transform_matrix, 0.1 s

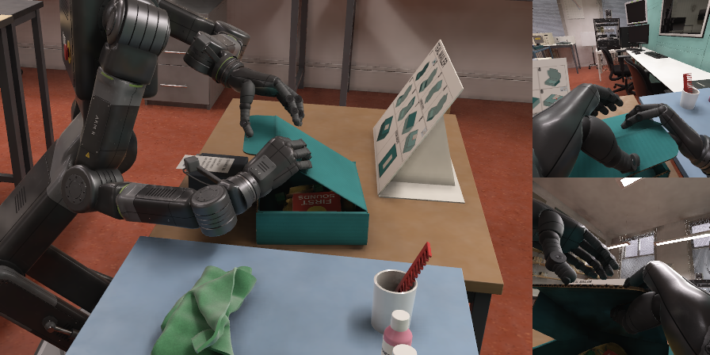R 285 -374 937, 77 58 -27, 47 -22 85, 3, tips 15 33 124, 21 50 125, 4 52 124, -12 52 121, -27 52 108. L 255 -336 987, 0 -68 -73, -88 35 -33, 80, tips 13 1 123, 21 -94 126, 4 -94 125, -13 -95 122, -27 -94 107. Base. Camera -210 -1507 1468, 33 84 -43, 94 -35 3
right matrix: -0.437 0.470 0.767 0.285 0.783 -0.221 0.581 -0.374 0.443 0.854 -0.271 0.937; gripper: 0.003; thumb: 0.015 0.033 0.124; index: 0.021 0.050 0.125; middle: 0.004 0.052 0.124; ring: -0.012 0.052 0.121; little: -0.027 0.052 0.108
left matrix: -0.480 -0.877 -0.001 0.255 -0.642 0.352 -0.681 -0.336 0.598 -0.327 -0.732 0.987; gripper: 0.080; thumb: 0.013 0.001 0.123; index: 0.021 -0.094 0.126; middle: 0.004 -0.094 0.125; ring: -0.013 -0.095 0.122; little: -0.027 -0.094 0.107
base: 0.000 0.000 0.000

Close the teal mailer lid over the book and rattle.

right matrix: -0.436 0.476 0.763 0.285 0.781 -0.221 0.584 -0.374 0.447 0.851 -0.275 0.937; gripper: 0.000; thumb: 0.018 0.057 0.115; index: 0.020 0.043 0.121; middle: 0.004 0.050 0.123; ring: -0.011 0.050 0.120; little: -0.028 0.051 0.108
left matrix: -0.472 -0.881 -0.015 0.257 -0.649 0.359 -0.670 -0.336 0.596 -0.307 -0.742 0.989; gripper: 0.082; thumb: 0.010 0.003 0.123; index: 0.021 -0.095 0.125; middle: 0.004 -0.093 0.125; little: -0.027 -0.096 0.107
